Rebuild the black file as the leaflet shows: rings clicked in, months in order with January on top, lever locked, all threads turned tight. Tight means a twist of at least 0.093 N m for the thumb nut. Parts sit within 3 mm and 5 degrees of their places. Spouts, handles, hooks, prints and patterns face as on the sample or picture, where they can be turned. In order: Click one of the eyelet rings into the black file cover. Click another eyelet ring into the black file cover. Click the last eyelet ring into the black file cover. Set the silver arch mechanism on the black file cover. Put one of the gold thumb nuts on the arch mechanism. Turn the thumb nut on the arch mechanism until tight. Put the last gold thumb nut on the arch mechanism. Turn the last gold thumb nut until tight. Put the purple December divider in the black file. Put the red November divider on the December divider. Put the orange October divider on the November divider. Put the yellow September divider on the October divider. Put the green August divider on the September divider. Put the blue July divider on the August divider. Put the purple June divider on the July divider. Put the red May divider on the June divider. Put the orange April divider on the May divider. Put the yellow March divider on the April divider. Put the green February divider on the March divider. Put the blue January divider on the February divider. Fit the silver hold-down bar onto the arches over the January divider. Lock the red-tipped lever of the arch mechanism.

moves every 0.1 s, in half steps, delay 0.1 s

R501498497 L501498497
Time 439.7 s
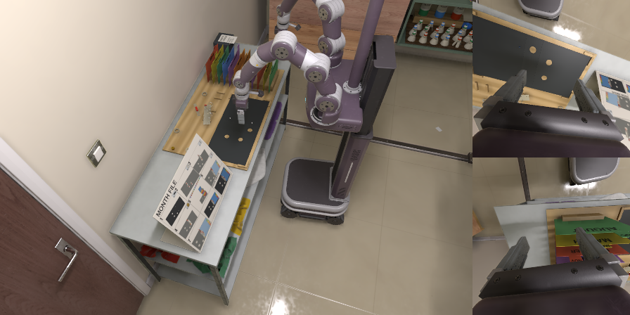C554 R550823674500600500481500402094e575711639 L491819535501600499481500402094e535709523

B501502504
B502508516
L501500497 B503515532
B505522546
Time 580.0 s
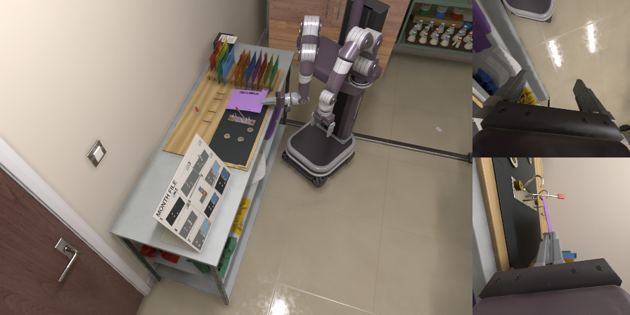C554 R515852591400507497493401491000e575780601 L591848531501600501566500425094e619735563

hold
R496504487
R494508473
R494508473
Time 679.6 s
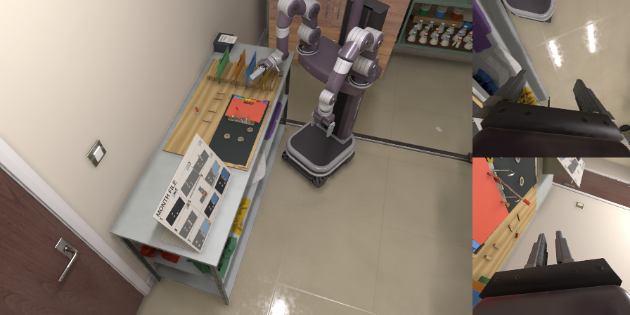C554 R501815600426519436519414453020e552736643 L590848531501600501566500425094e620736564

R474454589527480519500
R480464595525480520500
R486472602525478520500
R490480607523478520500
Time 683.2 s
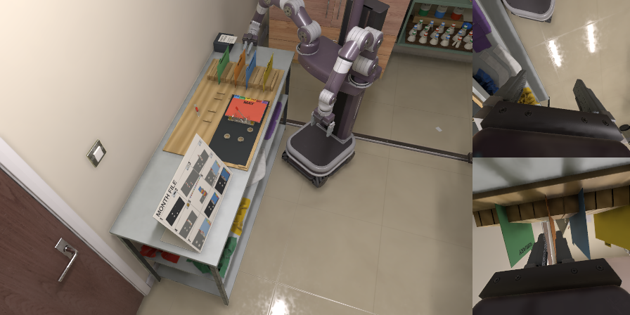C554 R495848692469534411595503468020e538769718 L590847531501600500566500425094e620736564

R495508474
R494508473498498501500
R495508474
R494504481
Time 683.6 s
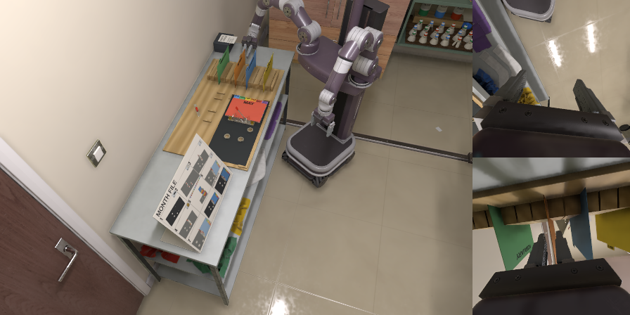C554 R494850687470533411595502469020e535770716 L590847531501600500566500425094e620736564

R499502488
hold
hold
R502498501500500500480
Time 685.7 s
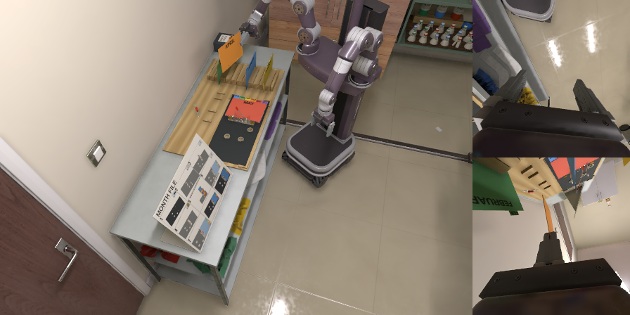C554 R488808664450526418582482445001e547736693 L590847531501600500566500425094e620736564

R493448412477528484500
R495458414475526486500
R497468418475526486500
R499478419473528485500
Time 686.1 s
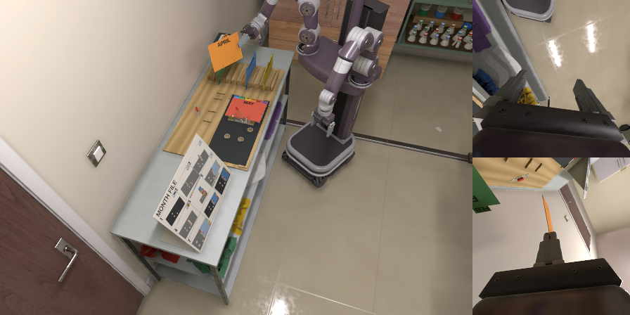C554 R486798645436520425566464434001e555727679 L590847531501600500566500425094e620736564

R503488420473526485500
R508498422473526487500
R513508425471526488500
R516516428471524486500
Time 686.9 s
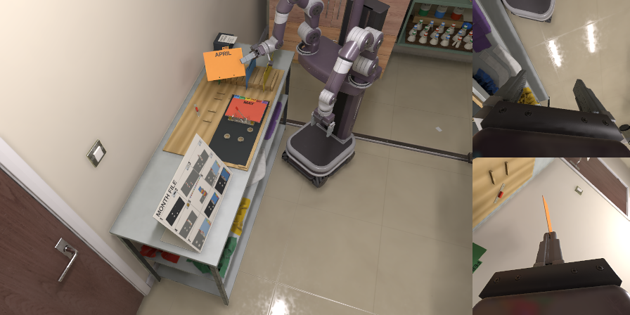C554 R489801616416510447532429437001e557729655 L590847531501600500566500425094e620736564

R533552451470524490500
R537556456471524492500
R540562459471524492500
R544568464471524492500
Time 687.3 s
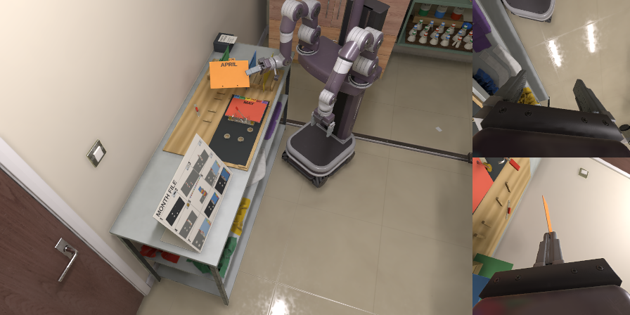C554 R497814604407506463514414451001e555740634 L590847531501600500566500425094e620736564

R545574468471524492500
R548578471471524492500
R549584475471526492500
R550588479471526492500
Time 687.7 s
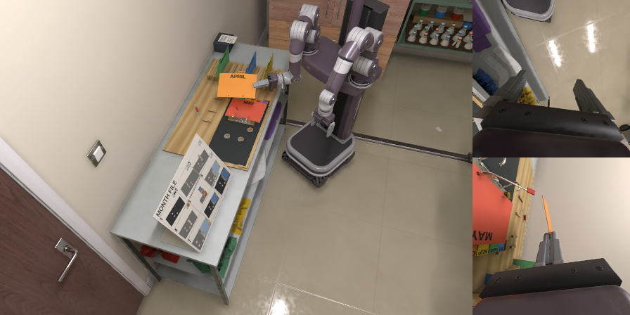C554 R506830597402504479502405470001e563756614 L591847531501600500566500425094e620736564

R548590480473524493500
R540588480477520492500
R525570484484514494500
R511544488491508497500
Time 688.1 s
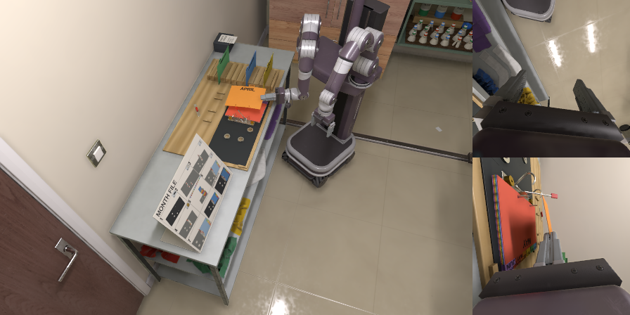C554 R515848592400506495495401488001e574775602 L591848531501600500566500425094e620736564

R503522495
R500506500
hold
hold
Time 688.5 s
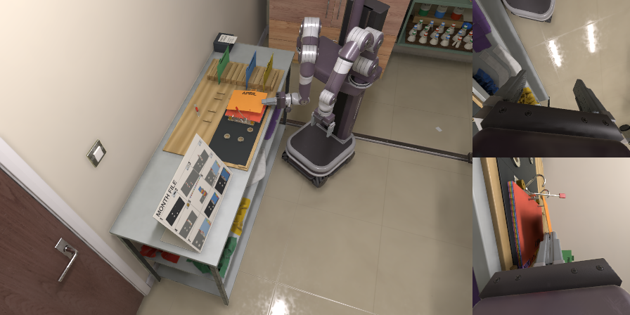C554 R516853591400507497494401491001e576781600 L591848531501600501566500425094e620736564

hold
hold
R499498504
hold
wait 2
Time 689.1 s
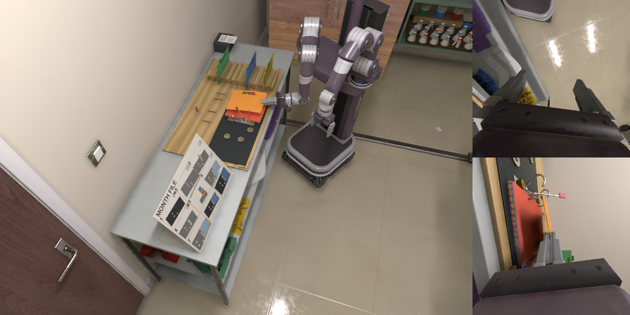C554 R516853591400507497493401491001e575780600 L591848531501600501566500425094e620736564

R494498487
R490500472
R491502469
R494504479
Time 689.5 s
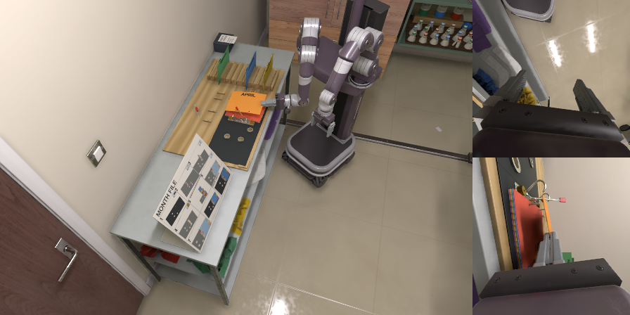C554 R514853587400507497493401491001e575781600 L591848531501600501566500425094e620736564

R497506490
R499508498
R501512502
R501516502
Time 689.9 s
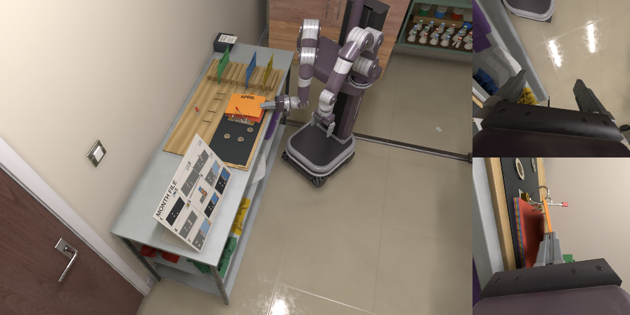C554 R514855585400507497494401491001e574783599 L591848531501600501566500425094e620736564

R501518502
R501518502
R502518501499500498500
R502516501499500496500
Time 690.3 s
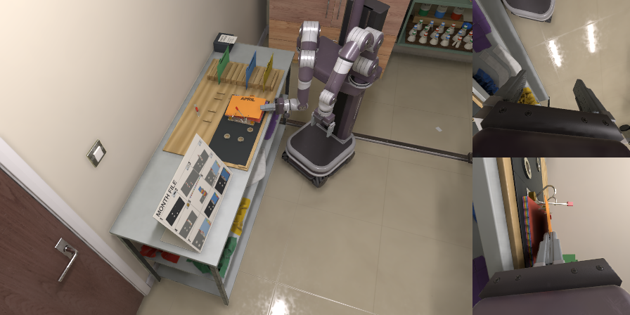C554 R514859585400507497493401491001e574787598 L591848531501600501566500425094e620736564

R501510502
hold
hold
hold
R501498502500500500510
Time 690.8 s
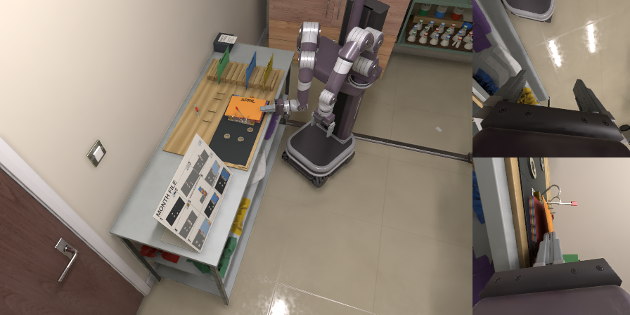C554 R514861585400508497492401491001e574788598 L591848531501600501566500425094e620736564

R501498502500500500509
hold
hold
R509498503
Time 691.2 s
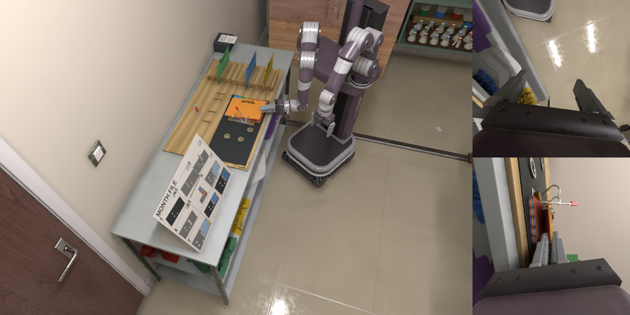C554 R514861585400508497492401491009e574788598 L591848531501600501566500425094e620736564

R524498510
R537498514
R549498517e539496491 Le500502500
R541478519500498500500
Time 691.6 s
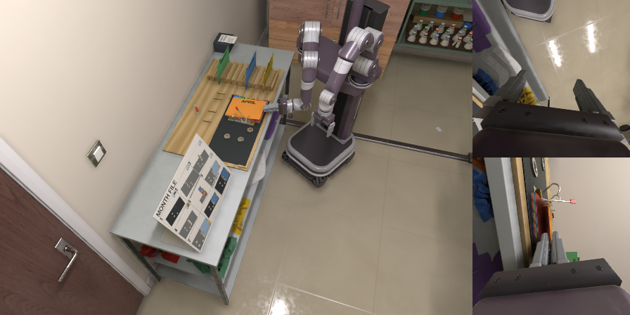C554 R520861587400508497492401491009e578788598 L591848531501600501566500425094e620736564

R515444516504492501500
R484418515509486503500
R458406514514480506500
R444402514519476509500
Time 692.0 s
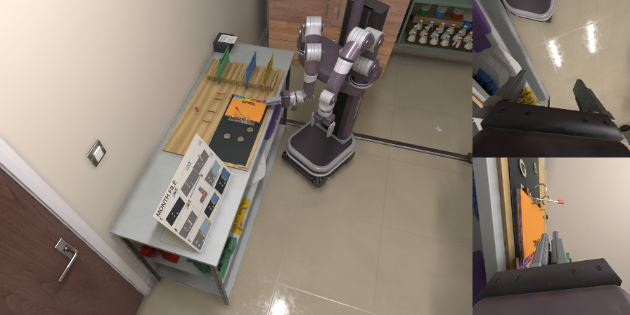C554 R521848589401508489494401486009e581778599 L591848531501600501566500425094e620736564

R438402516522474510500
R435406521522474510511
R435410527522474512500
R439414533525472514500
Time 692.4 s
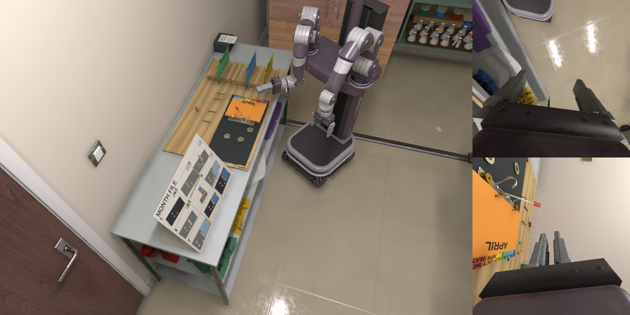C554 R510831592404506474502404472015e567759610 L591848531501600501566500425094e620736564

R447422539525472514500
R453428545525474514500
R461434551525474515500
R469442557525474515500
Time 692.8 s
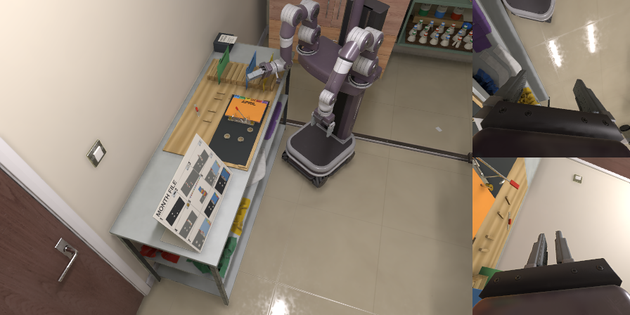C554 R497813601411504454519413456020e554744630 L590848531501600501566500425094e620736564

R476448561525474515500
R486454567527474515500
R497460574528476517500
R505466580526476517500
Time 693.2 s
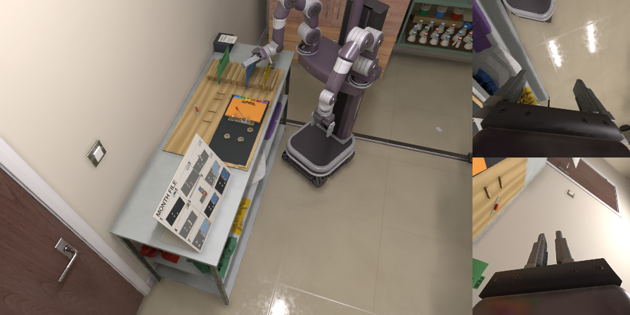C554 R493803614421505439538425445020e552734652 L590847531501600501566500425094e620736564

R512474582526476517500
R521484586526478517500
R529490592527478519500
R538498593527476519500
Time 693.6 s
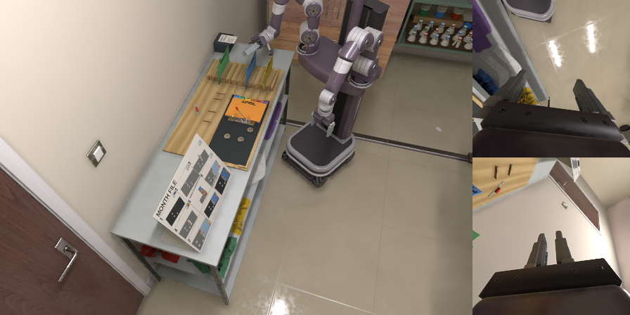C554 R496798632431508428556443440020e557729669 L590847531501600501566500425094e620736564

R547504595526476517500
R553514595526478517500
R559520593524478518500
R564528590523478516500
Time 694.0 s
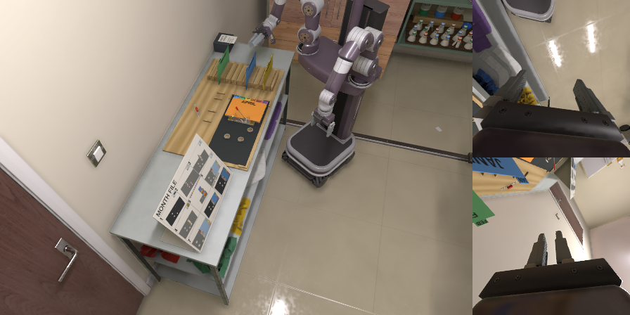C554 R506800652442514419573463442020e561728682 L590847531501600501566500425094e620736564

R565536585523478516500
R567544580523478516500
R570554573521476515500
R569564565520478513500
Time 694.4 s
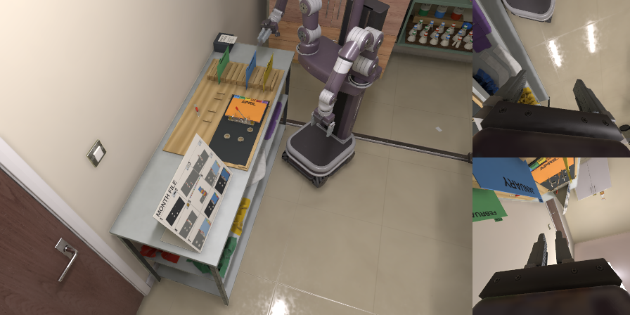C554 R520808670453521414584482449020e564732696 L590847531501600501566500425094e620736564

R564574556520478513500
R561586543520480511500
R552600527517482509500
R538606508515484508500
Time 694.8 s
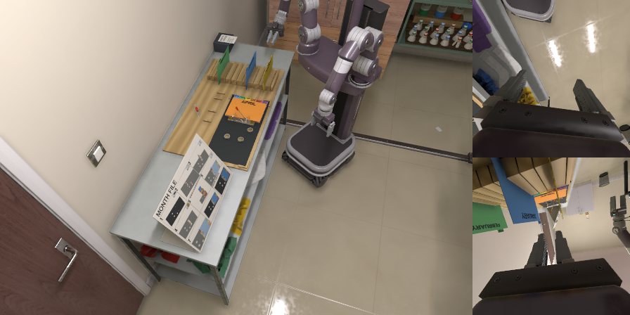C554 R534824681463529412592497461020e565741710 L591847531501600501566500425094e620736564

R520606490512488505500
R509592481507492502500
R502566479
R500536485504500499500
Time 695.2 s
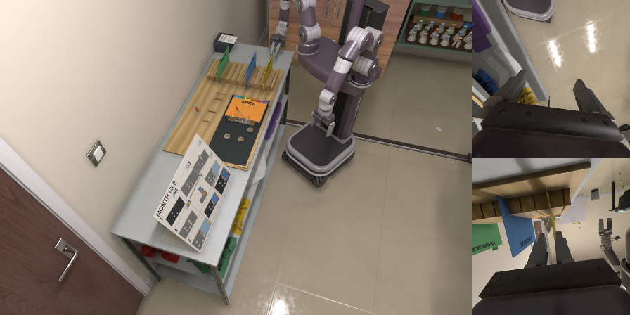C554 R538845679469533411595503468020e562757720 L590847531501600500566500425094e620736564

R500512492
hold
hold
hold
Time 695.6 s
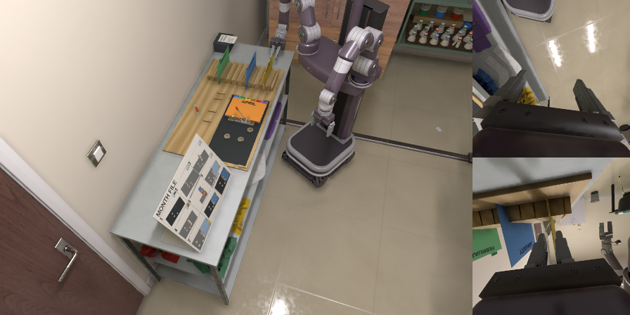C554 R537848678469534411595503468020e561760721 L591847531501600500566500425094e620736564

R500500500
hold
R499502490
R496504480499498498500
R494506473
R493508469
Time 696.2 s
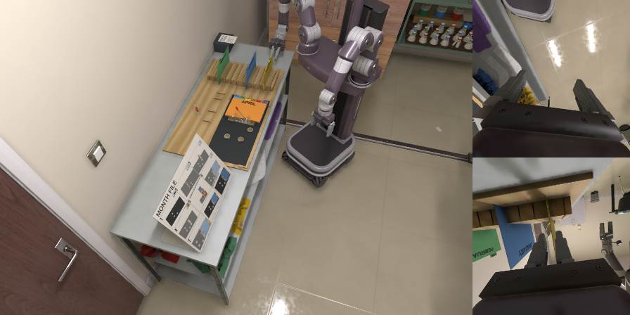C554 R537849676469534411595503468020e559760720 L591847531501600500566500425094e620736564

R494508473
R496506480
R497502490
R501500496
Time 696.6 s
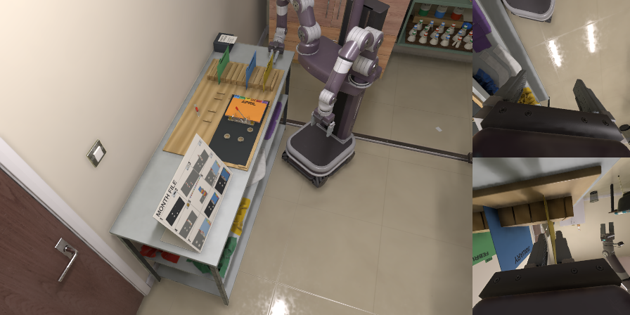C554 R535850671470534411595502469020e556762718 L590847531501600500566500425094e620736564

hold
R502498499498500501480
hold
hold
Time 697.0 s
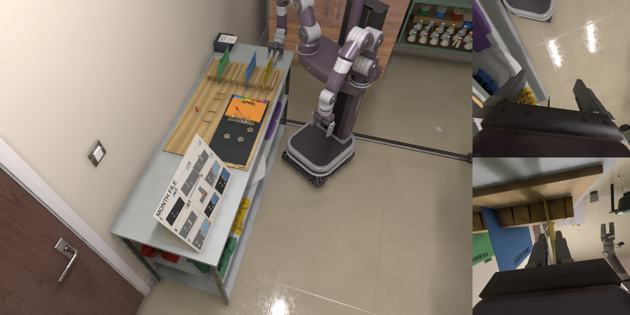C554 R535851670470534411595502469019e556762718 L590847531501600500566500425094e620736564

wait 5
R501500498
hold
hold
R501482498
R501464498
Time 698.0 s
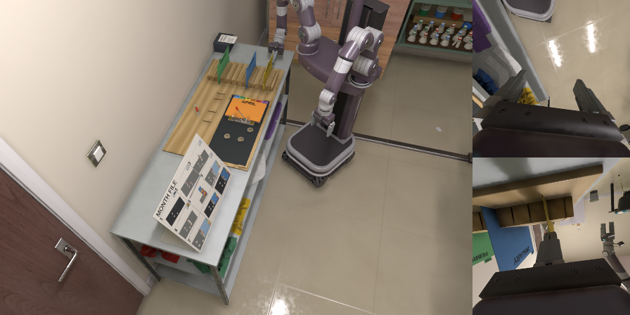C554 R535850670470534411595502469001e556762718 L591847531501600500566500425094e620736564

R501438498
R498420494499502498500
R483414476493506496500
R462418455487512491500
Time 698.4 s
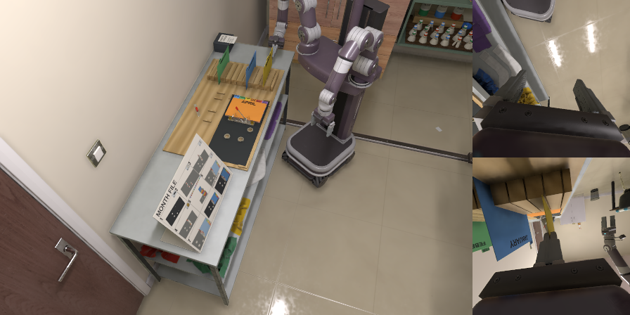C554 R534837669469534411595501467001e559751713 L591847531501600500566500425094e620736564

R444432437480518487500
R434446426477522484500
R431458422475524485500
R431464422473524485500
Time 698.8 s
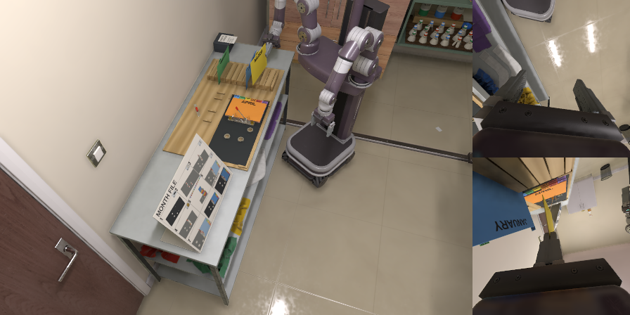C554 R522824655461526412589486456001e555742700 L590847531501600500566500425094e620736564

R434470424472524483500
R436474425474524483500
R441480428475526485500
R446484430473526485500
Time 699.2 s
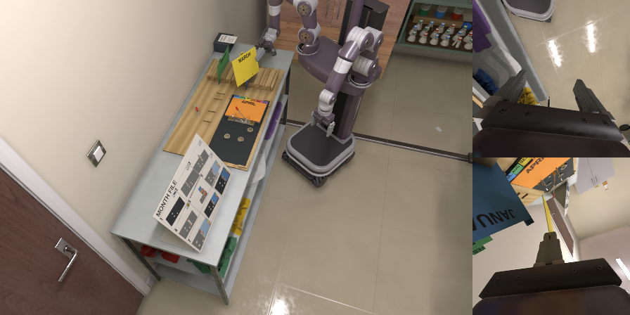C554 R508818639449516415578467447001e546741687 L590847531501600500566500425094e620736564

R454488434472524483500
R459492437472524483500
R464498442473524485500
R471502444473526485500
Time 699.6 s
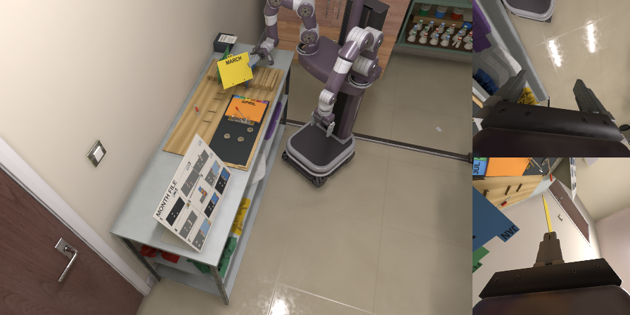C554 R498817625436507423563447443001e539743673 L590847531501600500566500425094e620736564

R478504448473526485500
R483508451473524485500
R491512455473524485500
R498516457473526485500
